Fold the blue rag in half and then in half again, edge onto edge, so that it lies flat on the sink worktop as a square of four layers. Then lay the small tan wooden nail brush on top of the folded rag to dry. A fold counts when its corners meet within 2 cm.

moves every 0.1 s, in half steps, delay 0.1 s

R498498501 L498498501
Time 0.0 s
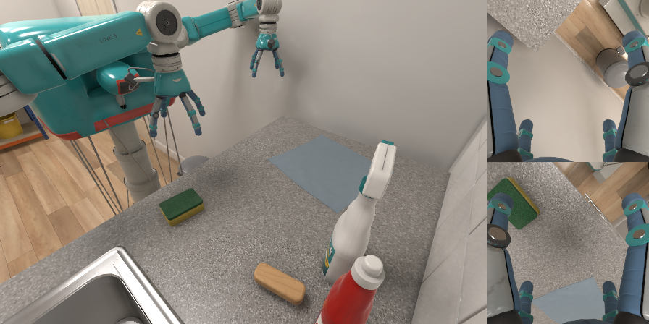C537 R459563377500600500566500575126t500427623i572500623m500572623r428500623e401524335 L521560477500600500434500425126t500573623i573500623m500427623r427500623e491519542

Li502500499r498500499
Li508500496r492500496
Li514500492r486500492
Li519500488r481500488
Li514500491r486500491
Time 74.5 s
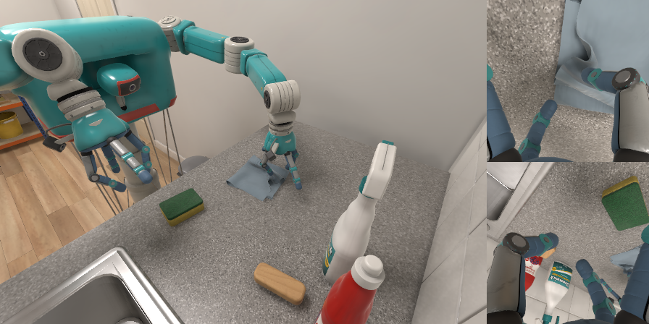C537 R449565326536591479565492576030t500478623i596500608m500522623r404500609e362519310 L527601377507600501409507460041t500528623i596500609m500473623r404500608e495539443

L498516501
L497514499
L498508501499500498500
L498504501
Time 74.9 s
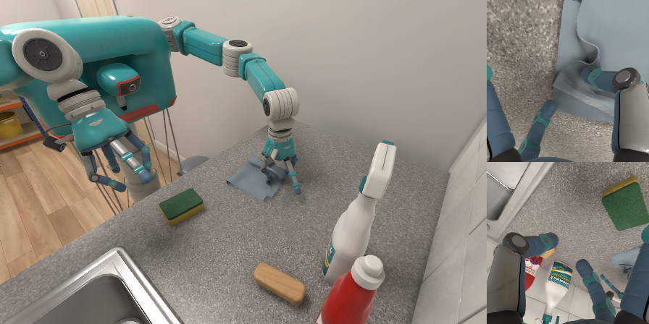C537 R449565326536591479565492576030t500478623i596500608m500522623r404500609e362519310 L527605376508600502409508460042t500528623i596500609m500473623r403500608e494541441

hold
hold
hold
Lt500496500m500504500
hold
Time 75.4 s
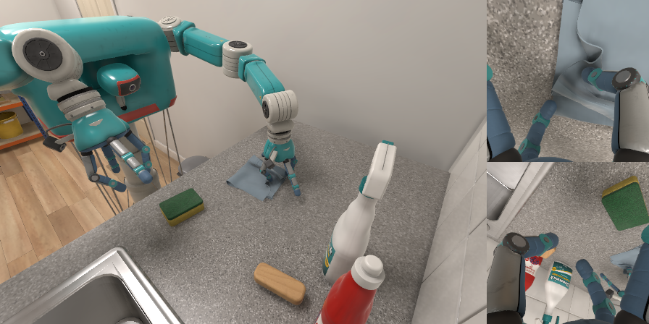C537 R449565326536591479565492576030t500478623i596500608m500522623r404500609e362519310 L527606376508600501409508460042t500528623i596500609m500473623r403500608e494542441

Lt500496500m500504500
Lt500496500m500504500
Lt500496500m500504500
Lt500496500m500504500
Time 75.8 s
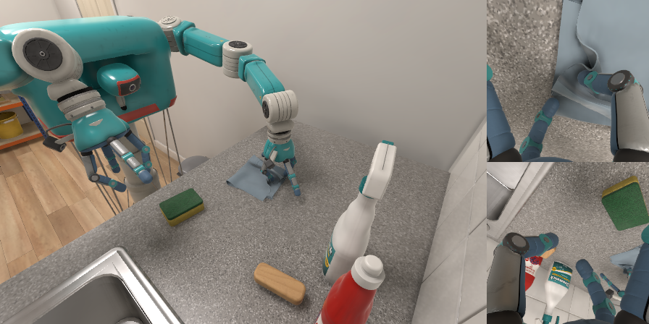C537 R449565326536591479565492576030t500478623i596500608m500522623r404500609e362519310 L527606376508600501409508460031t500522623i596500609m500478623r403500608e494542441

Lt500496500m500505500
Lt500496500m500505500
Lt500496500m500505500
Lt500496500m500505500
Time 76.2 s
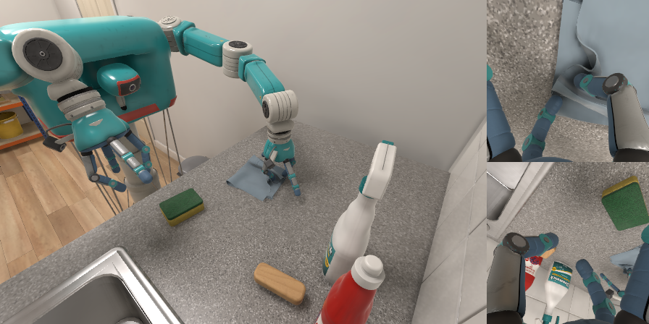C537 R449565326536591479565492576030t500478623i596500608m500522623r404500609e362519310 L527606376508600501409508460021t500517623i596500609m500483623r403500608e494542441

Lt500496500m500505500
Lt500496500m500505500
Lt500495500m500505500
Lt500495500m500505500
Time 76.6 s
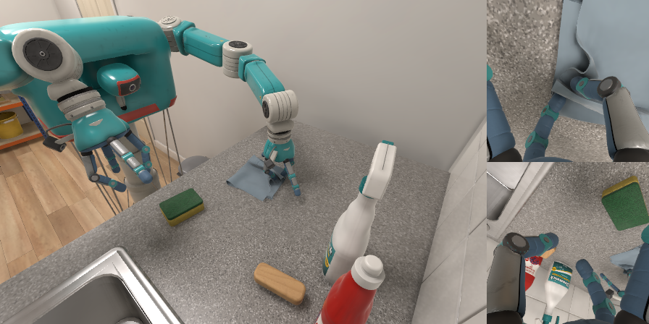C537 R449565326536591479565492576030t500478623i596500608m500522623r404500609e362519310 L527606376508600501409508460009t500512623i596500609m500489623r403500608e494542441

Lt500495500m500505500
Lt500495500m500506500
Lt500495500m500506500
Lt500495500m500508501
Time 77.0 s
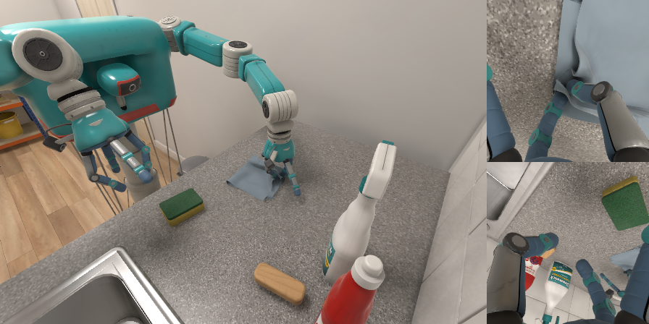C537 R449565326536591479565492576030t500478623i596500608m500522623r404500609e362519310 L527606376508600501409508460002t500507624i596500609m500492624r403500608e494542441

Lt500494499m500509500
Lt500492498
Lt500493496m500512495r501500501
Lt500488493i497500503m500521490r504500503
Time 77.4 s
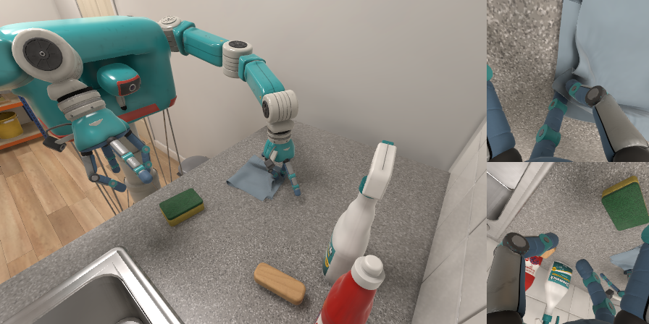C537 R449565326536591479565492576030t500478623i596500608m500522623r404500609e362519310 L527606376508600501409508460000t500506626i596500609m500492628r404500608e494542441

Lt500484490i495500504m500528485r505500504
Lt500483490i495500504r505500504
Li495500504m500527485r505500504
Li495500504r505500504
Li494500504r506500504
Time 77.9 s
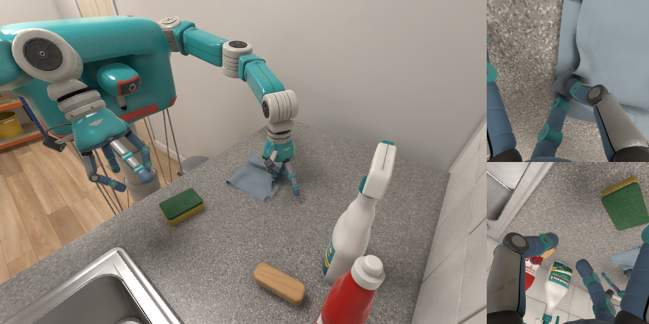C537 R449565326536591479565492576030t500478623i596500608m500522623r404500609e362519310 L527606376508600501409508460000t500507626i591500613m500494628r409500613e494542441

Li494500504r506500504
Li494500504r506500504
L499496503i494500503r506500503
L503492505494498505500i495500503r506500503
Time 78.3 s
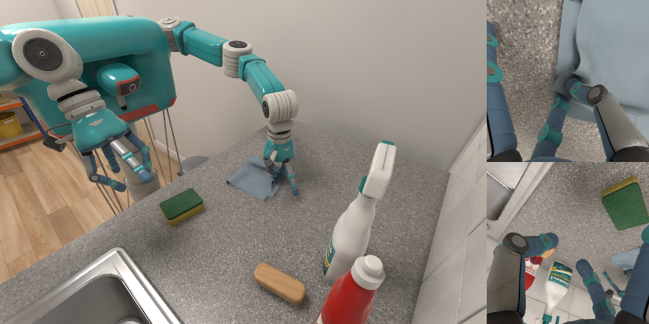C537 R449565326536591479565492576030t500478623i596500608m500522623r404500609e362519310 L527606376508600501409508460000t500507626i584500618m500494628r416500617e494542441

L506490508488494511500i496500502r506500503
L509490513483490515500i496500502r505500502
L512490514480488517500r504500502
L512490514480488517500
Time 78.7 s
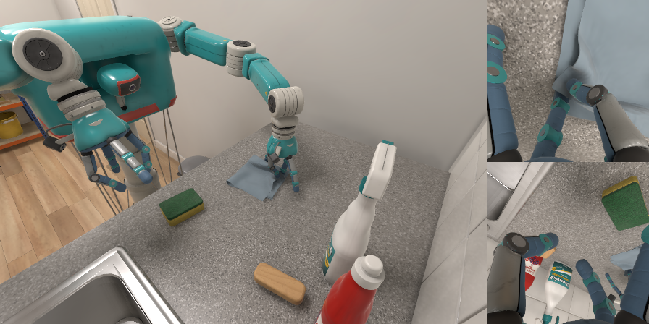C537 R449565326536591479565492576030t500478623i596500608m500522623r404500609e362519310 L528605378500600492411496455000t500508626i578500621m500494628r423500621e499542449

L512494514481488516500i498500501
L512498514484488517500
L511498512485488515500
L508500512489490513500i499500500
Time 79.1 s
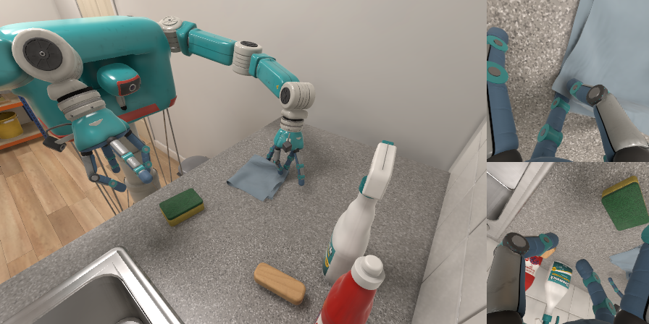C537 R449565326536591479565492576030t500478623i596500608m500522623r404500609e362519310 L530604380490597479416481450000t500508626i576500622m500494628r425500622e502544455

L505498509491494509500
L502498504
hold
hold
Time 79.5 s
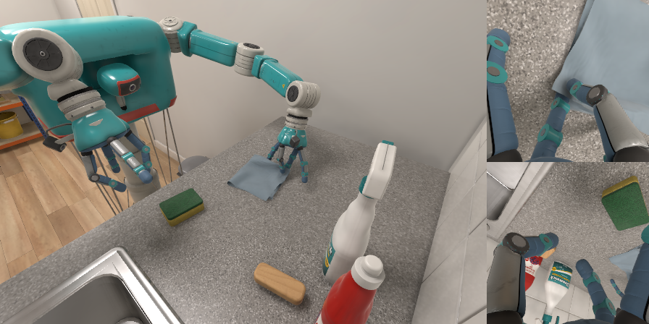C537 R449565326536591479565492576030t500478623i596500608m500522623r404500609e362519310 L532605382485595472420472447000t500508626i575500622m500494628r425500622e503546458

hold
L501498506497496504500
L506500511494492510500
L506500512491490514500
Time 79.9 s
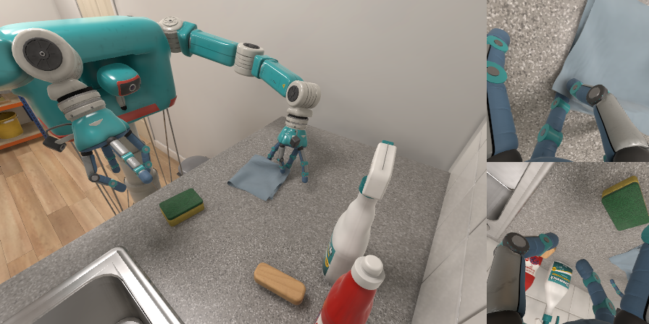C537 R449565326536591479565492576030t500478623i596500608m500522623r404500609e362519310 L532604382484595472421471447000t500508626i575500622m500494628r425500622e503546459

L506500512491492514500
L506500512492492511500
L505498509493494508500
L501498506496496505500
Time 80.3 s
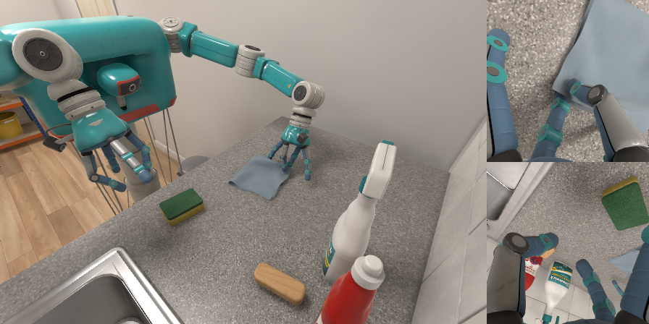C537 R449565326536591479565492576030t500478623i596500608m500522623r404500609e362519310 L534605384477590464428459444000t500508626i575500622m500494628r425500622e504549462

hold
L498496501
hold
hold
Lt500489493i506500497m500518491r494500497
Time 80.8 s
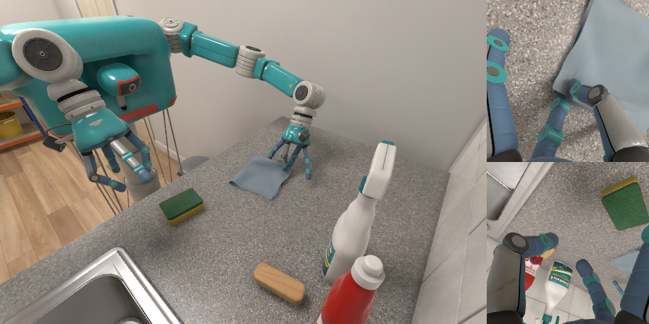C537 R449565326536591479565492576030t500478623i596500608m500522623r404500609e362519310 L534605384476590462429458443000t500508626i575500622m500494628r425500622e504549463

Lt500501496i512500494m500499498r488500494
Lt500509498i516500491m500487498r484500491
Lt500510498i513500491m500486495r486500491
Lt500509500i509500493m500486496r491500493
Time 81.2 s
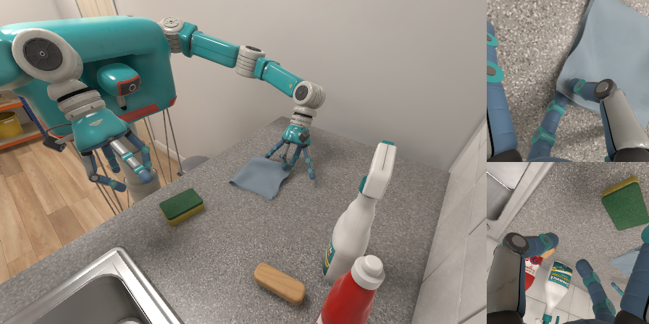C537 R449565326536591479565492576030t500478623i596500608m500522623r404500609e362519310 L534605384476590462429458443008t500512623i589500615m500491626r412500615e504549463

Lt500504500m500493498
Lt500501500i506500495m500498500r497500497
Li503500497r497500497
L501498502504500498500i503500497
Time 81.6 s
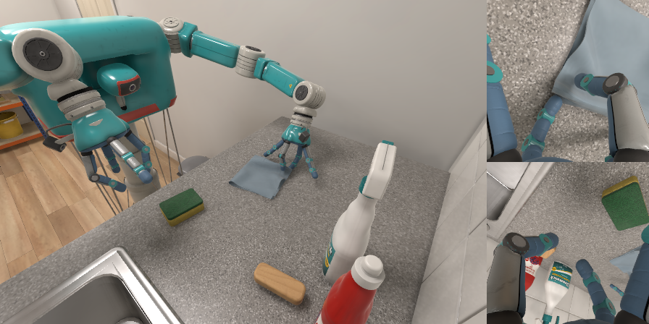C537 R449565326536591479565492576030t500478623i596500608m500522623r404500609e362519310 L534605384476590462429458443023t500518623i594500611m500482623r407500612e504549463

L502498504505498497500i502500498r498500498
L502498504505498497500i502500498
L502500504505498497500r498500498
L502500504507498496500r498500498
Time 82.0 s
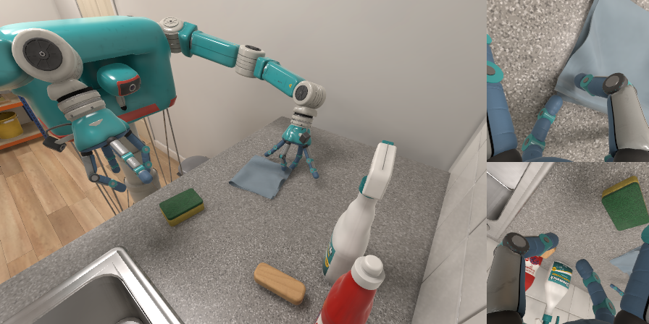C537 R449565326536591479565492576030t500478623i596500608m500522623r404500609e362519310 L535606385479592466429461441023t500518623i593500612m500482623r408500613e504548462

L500498504507498496500i502500498r498500498
L500498504504498495500
L503498505504498495500i502500498
L506498511508496494500i504500496r496500497
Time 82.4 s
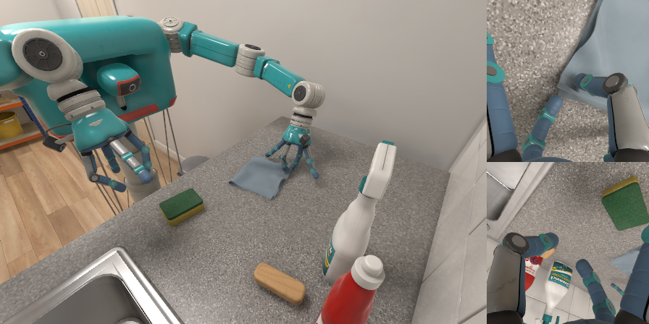C537 R449565326536591479565492576030t500478623i596500608m500522623r404500609e362519310 L535606386482593469429466438023t500518623i592500612m500482623r410500614e504548461

L509494513510496493500
L511492517512496492500
L511492521513494491500r497500497
L511488521513492491500r497500497
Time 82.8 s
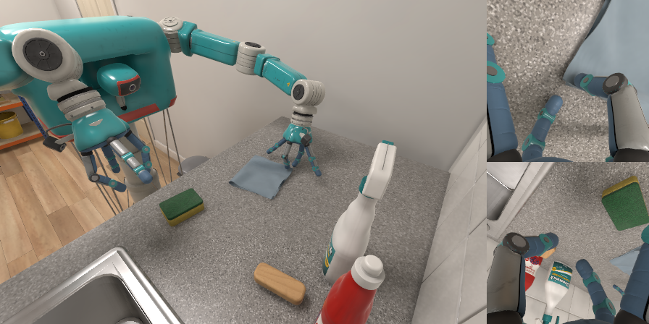C537 R449565326536591479565492576030t500478623i596500608m500522623r404500609e362519310 L538605389488596476430475434023t500518623i592500612m500482623r407500611e505546461

L509482518513492491500r497500497
L506476515510492493500
L504472512506494495500
L502470508504496498500
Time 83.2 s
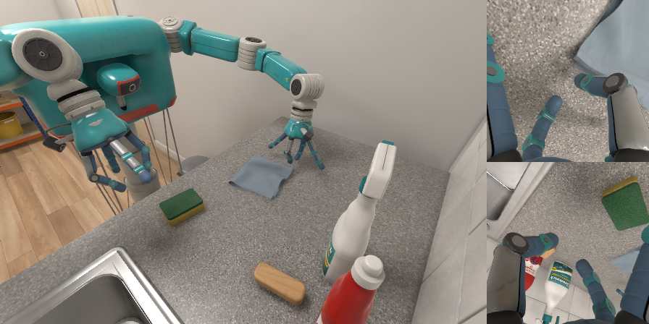C537 R449565326536591479565492576030t500478623i596500608m500522623r404500609e362519310 L540602393495599484433484428023t500518623i592500612m500482623r407500611e506542463

L500470504502498499500
L499470503502498499500
L498470501502498499500
L493474495502490499500
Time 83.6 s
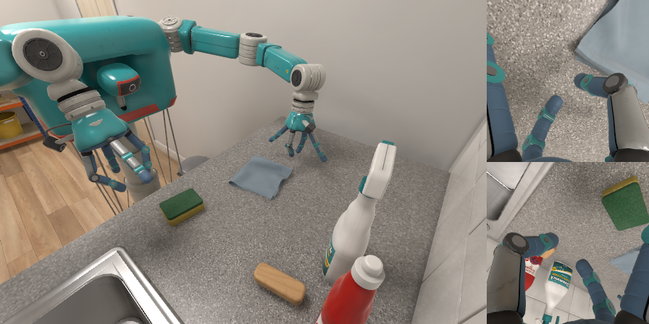C537 R449565326536591479565492576030t500478623i596500608m500522623r404500609e362519310 L540595393496599486434487426023t500518623i592500612m500482623r407500611e507538464

L486480489501482497500
L478482484501476497500
L474480480501470497500
L471480474501468497500
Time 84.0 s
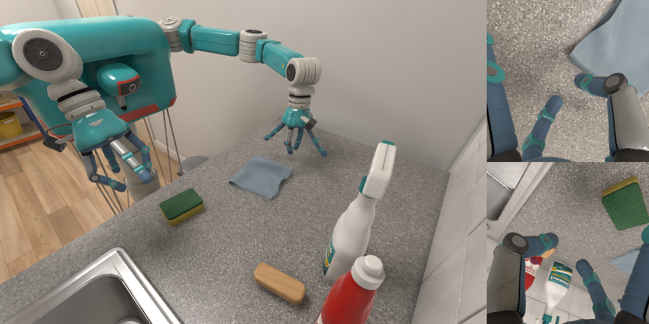C537 R449565326536591479565492576030t500478623i596500608m500522623r404500609e362519310 L536592390500599486448488415023t500518623i592500612m500482623r407500611e507536463

L470482473503466496500
L468484474503466496500
L467484472501466497500
L469488471499466498500
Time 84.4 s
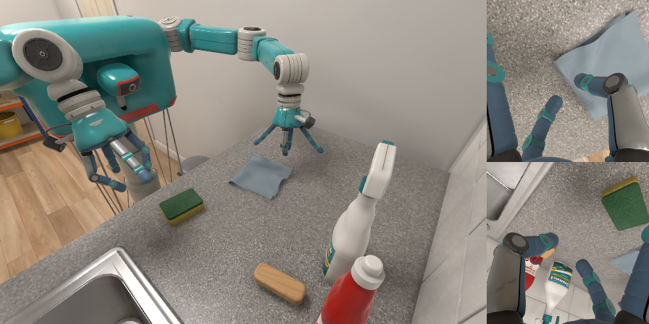C537 R449565326536591479565492576030t500478623i596500608m500522623r404500609e362519310 L531589384505599488468490406023t500518623i592500612m500482623r407500611e506534460

L469490471501466497500
L470492473501470497500
L473494474499474498500
L478496480499480498500
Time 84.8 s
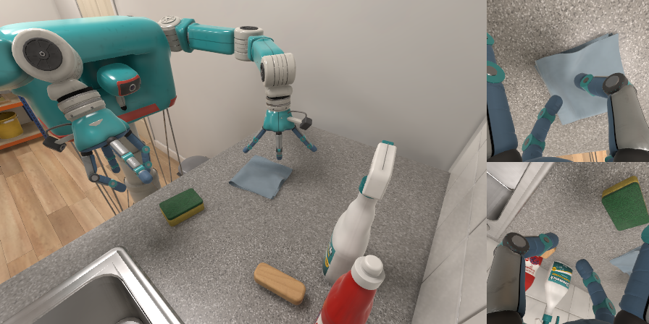C537 R449565326536591479565492576030t500478623i596500608m500522623r404500609e362519310 L525588378510599490491491401023t500518623i592500612m500482623r407500611e503533454

L484496486499484498500
hold
L497496499
hold
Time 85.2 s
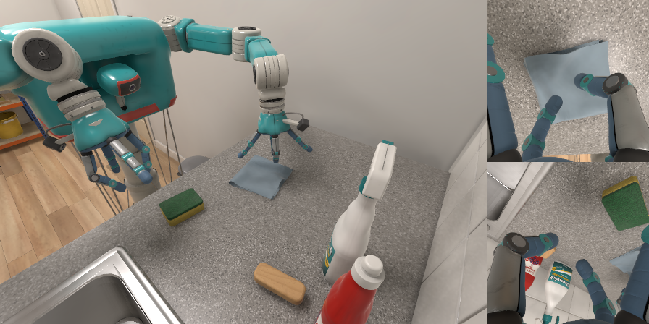C537 R449565326536591479565492576030t500478623i596500608m500522623r404500609e362519310 L522587375512599490500490401023t500518623i592500612m500482623r407500611e501533451

hold
L506506508503508501500
L517514516503516501500
L526522525505522502500
L533528528505528502500
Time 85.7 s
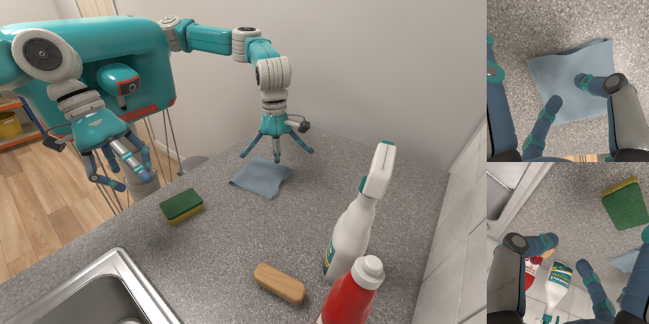C537 R449565326536591479565492576030t500478623i596500608m500522623r404500609e362519310 L524589376511599491494491401023t500518623i592500612m500482623r407500611e502534451

L535536529505534502500
L535540529505536502500
L528538524505532502500
L521536519505526502500
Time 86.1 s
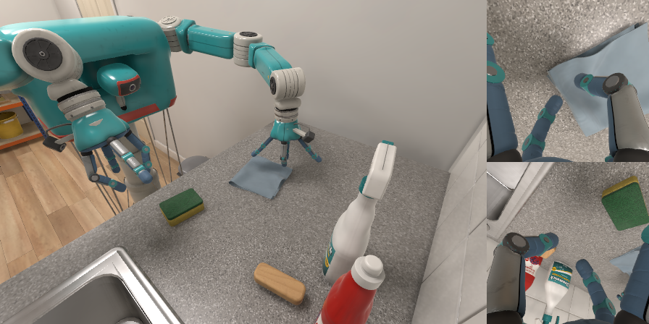C537 R449565326536591479565492576030t500478623i596500608m500522623r404500609e362519310 L532597383507600493471496404023t500518623i592500612m500482623r407500611e502537453

L515530512503520501500
L509522509503514501500
L505514509500508500500
L505508509
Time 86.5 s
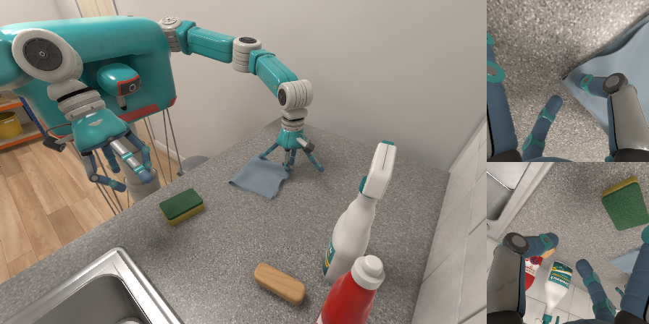C537 R449565326536591479565492576030t500478623i596500608m500522623r404500609e362519310 L536604386505600495456498410023t500518623i592500612m500482623r407500611e501541452

L506504512
L506504512
L506502512
L506502512
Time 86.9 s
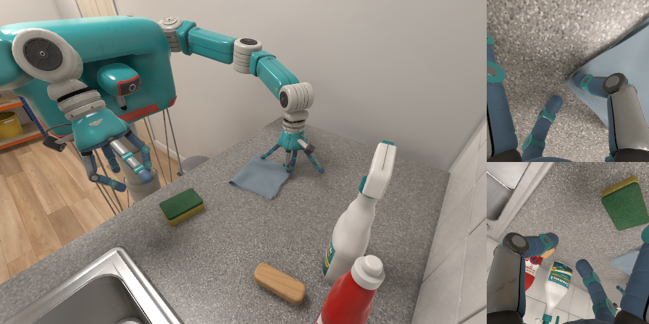C537 R449565326536591479565492576030t500478623i596500608m500522623r404500609e362519310 L537607388505600495455498411023t500518623i592500612m500482623r407500611e502542455

hold
hold
hold
L498496501
hold
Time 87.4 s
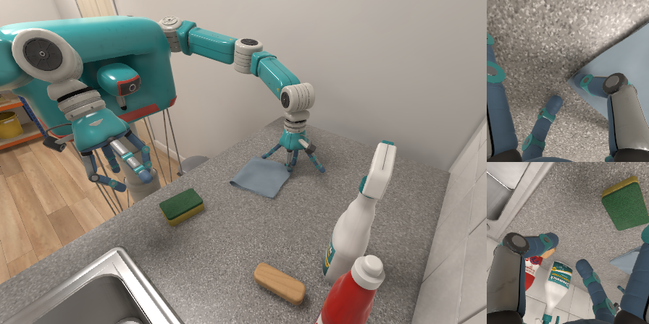C537 R449565326536591479565492576030t500478623i596500608m500522623r404500609e362519310 L538607389505600495455498411023t500518623i592500612m500482623r407500611e502543455

hold
L498498501
L498500501
hold
L499500503
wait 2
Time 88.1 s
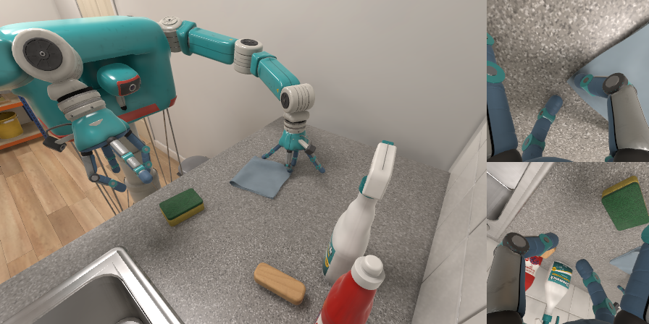C537 R449565326536591479565492576030t500478623i596500608m500522623r404500609e362519310 L538608389505600495455498411023t500518623i592500612m500482623r407500611e502543455

L498498501
Lt500499500
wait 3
L500500500
L500502500
hold
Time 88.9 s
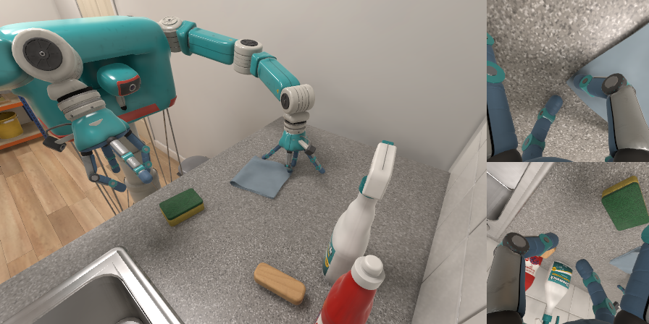C537 R449565326536591479565492576030t500478623i596500608m500522623r404500609e362519310 L538608389505600495455498411021t500517623i592500612m500482623r407500611e502543455

L499502503t500501501
hold
L499500503
Lt500502501
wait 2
L498486501502498499500t500502501
L497472499502496499500
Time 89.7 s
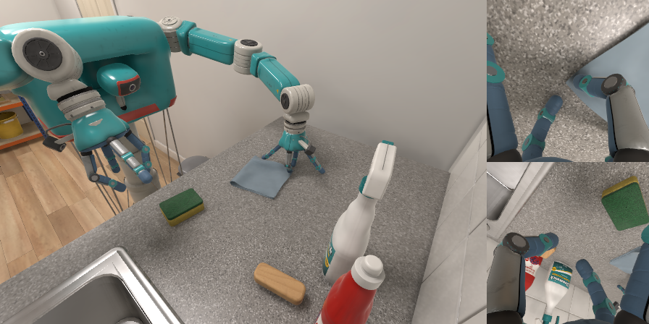C537 R449565326536591479565492576030t500478623i596500608m500522623r404500609e362519310 L538608389505600495456498410021t500517623i592500612m500482623r407500611e502543455

L492454497499490498500
L487440497497484499500
L486424494496478497500t500499499
L481414490495472498500
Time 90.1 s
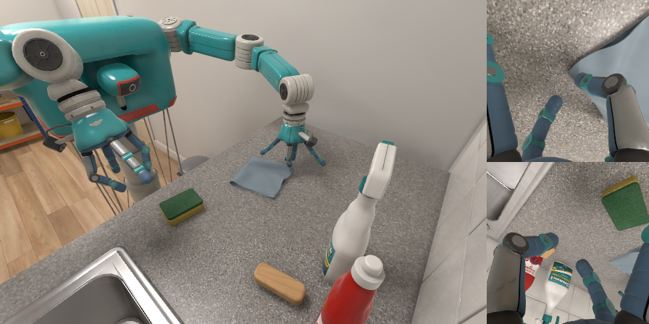C537 R449565326536591479565492576030t500478623i596500608m500522623r404500609e362519310 L537600388506600495462497408023t500519624i592500612m500482623r407500611e504539456

L477410487495468498500
L477414490495468498500
L478424491494470497500
L480436492495474498500
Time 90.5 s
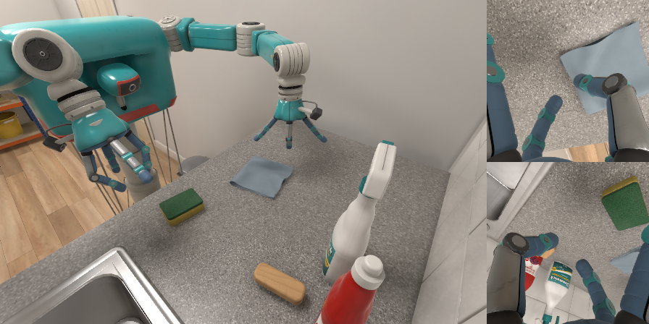C537 R449565326536591479565492576030t500478623i596500608m500522623r404500609e362519310 L533581386509599492484494402022t500517623i592500612m500482623r407500611e505529458

L486448494496480500500
L489464497497486499500
L494480497
L497492499500498500500
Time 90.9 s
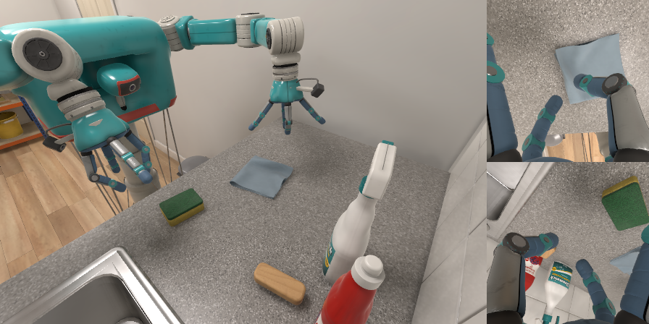C537 R449565326536591479565492576030t500478623i596500608m500522623r404500609e362519310 L529571384512599490499490400022t500517623i592500612m500482623r407500611e505524459

hold
hold
Rt500498501i499500501m500502501r501500501
Rt500486504i494500505m500515504r506500505
Rt500470504i485500510m500533504r515500510
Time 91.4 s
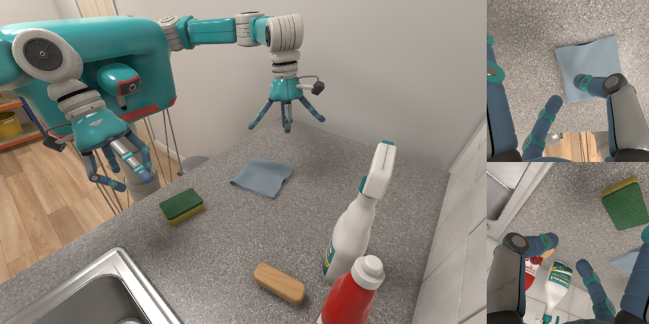C537 R449565326536591479565492576033t500476624i596500609m500523624r404500609e362519310 L529570384512599490500490400022t500517623i592500612m500482623r407500611e505523458

Rt500460501i480500513m500544500r520500513
Rt500465497i482500510m500537496r518500510
hold
Rt500490497m500510497
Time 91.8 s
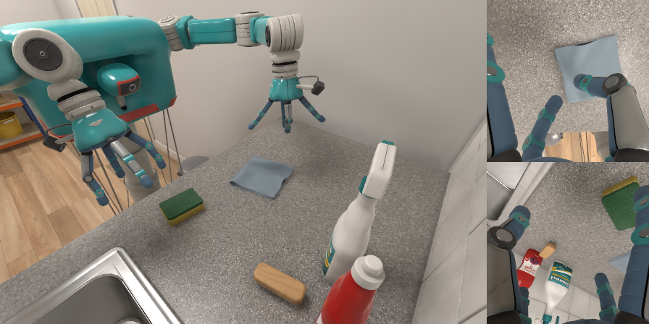C537 R449565326536591479565492576119t500434626i576500622m500566625r424500622e362519310 L529570384512599490500490400022t500517623i592500612m500482623r407500611e505523458

Rr502500501
Rt500498499
R506500499497496499500t500508499i491500500m500492500r508500500 L497496508
R520504494492490497500t500512500i488500500m500488500r512500500 L497496520500502500500
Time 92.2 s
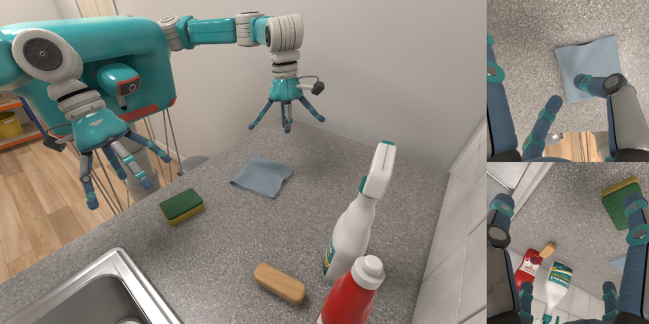C537 R449565326536591479565492576126t500428624i573500623m500573623r427500623e362519310 L529570384512599490500490400022t500517623i592500612m500482623r407500611e505523458

R533510490487484493500t500511500i489500500m500489500r511500500 L496496531501504502500
R544514484482478491500t500508499i489500499m500490499r510500499 L496496540503506501500
R549518481480476492500t500506500i489500500m500490500r510500500 L495496543503506501500
R552520482478476491500t500505500i495500500m500491500r509500500 L494496546501506502500
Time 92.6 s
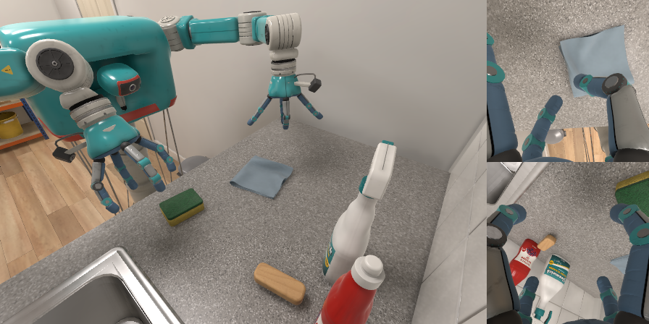C537 R457568323543586474554498584102t500442623i557500623m500557623r442500623e367523312 L528570391511599491497492400022t500517623i592500612m500482623r407500611e508523467

R552522482476476492500t500505500i495500500m500496500r504500500 L495496547501506502500
R552520482476476492500t500504500i499500500m500501500r499500500 L495496547503506501500
R553522481476476492500t500499500i492500500m500494500r506500500 L493496547503506501500
R553522481474476493500t500499500i498500500m500498500r502500500 L493496547503506501500
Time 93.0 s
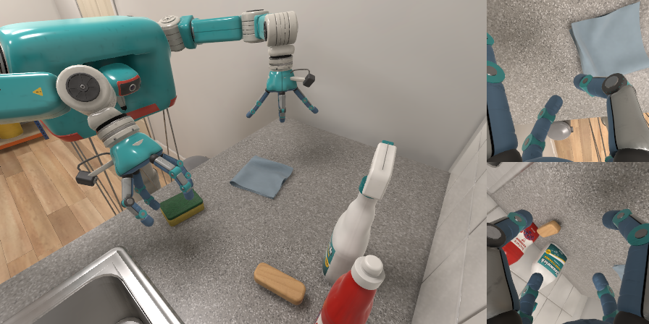C537 R468573319552580469540509591091t500447623i552500623m500552624r448500623e371526313 L528570399510599492493492401022t500517623i592500612m500482623r407500611e510523474

R551524481474478493500t500500499i498500500m500499500r501500500 L495496547503506501500
R551524481474478493500t500508500i492500500m500493500r508500500 L495496547501506502500
R552524480472478494500t500504500i501500500m500500499r500500499 L494496546502506504500
R553524481471480492500t500504501i496500500m500495500r505500500 L494496546504506503500
